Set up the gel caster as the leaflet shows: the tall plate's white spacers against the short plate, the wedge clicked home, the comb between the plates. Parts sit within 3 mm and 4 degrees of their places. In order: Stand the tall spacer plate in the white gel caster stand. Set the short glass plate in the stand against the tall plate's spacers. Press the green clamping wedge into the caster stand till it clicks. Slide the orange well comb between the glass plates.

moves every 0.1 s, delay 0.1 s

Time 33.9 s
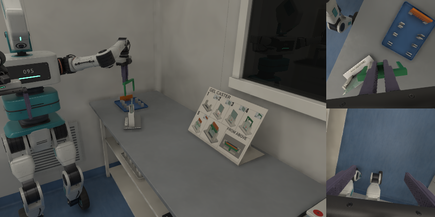C523 R341605471500600500422500437128e269548453 L436609636499600502535499594015e424554565

L504501448499482501500e467495462
L504501448499482500500e466497466
L504500448499481500500e467504469
L504500451499482501500
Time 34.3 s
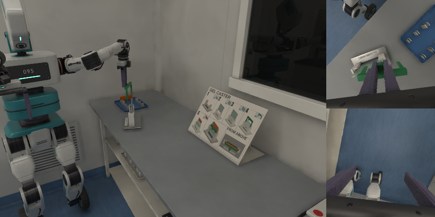C523 R341605471500600500422500437128e269548453 L438609613498600501508499600015e410554547

L503501462499486501500
L503500474499491500500
L502500487499495500500
hold
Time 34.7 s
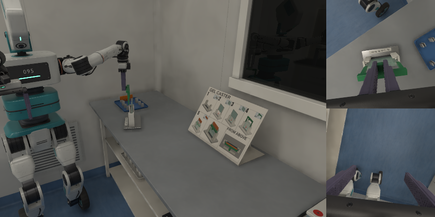C523 R341605471500600500422500437128e269548453 L439609599497600500490500599015e400558538

L500500500
hold
L500500500
L501506500502500500500
L501513500504500500500
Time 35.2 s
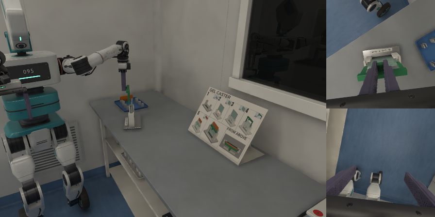C523 R341605471500600500422500437128e269548453 L439610598497600500489500599015e399559538

L501518499505500500500
L502521499504501500500
L502520500
L503516500
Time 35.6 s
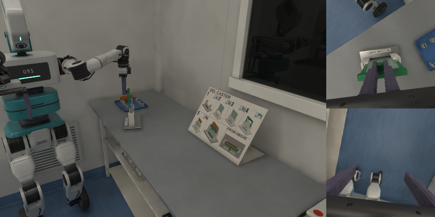C523 R341605471500600500422500437128e269548453 L440617598497600506489494599015e397565536

L502511500
L501506500
L500504498
L500503496
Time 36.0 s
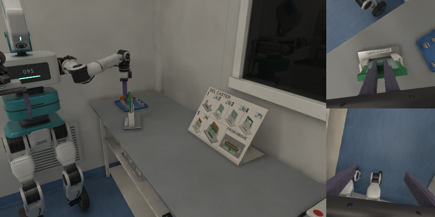C523 R341605471500600500422500437128e269548453 L440622598497600506489494599015e397568536

L500504498
L500507500499500500500
L500514502496500499500
L500520504495500499500
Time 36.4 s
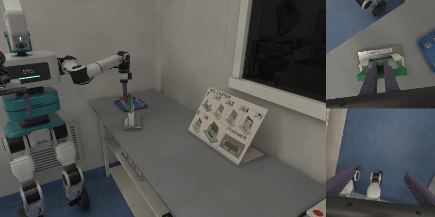C523 R341605471500600500422500437128e269548453 L441625598497600505489495599015e398570536

L500526503496500500500
L500529502498500500500
L500528501
L500525501
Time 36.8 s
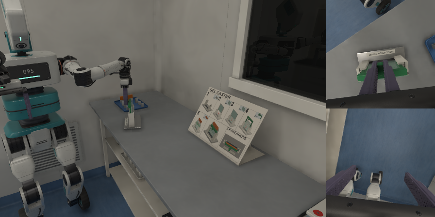C523 R341605471500600500422500437128e269548453 L441635599497600500489500599015e400573537

L500521500
L500518499
L500513500
L500511500
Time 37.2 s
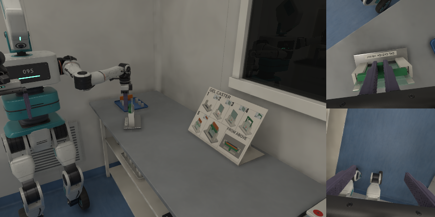C523 R341605471500600500422500437128e269548453 L441643599499600500489500599015e399578537

L499506500
L499500500
L499497500
L500495500
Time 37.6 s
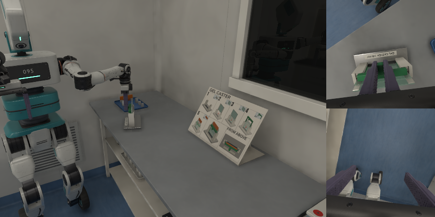C523 R341605471500600500422500437128e269548453 L441643599498600500489500599015e399578537

hold
hold
L500495500500500500523
hold
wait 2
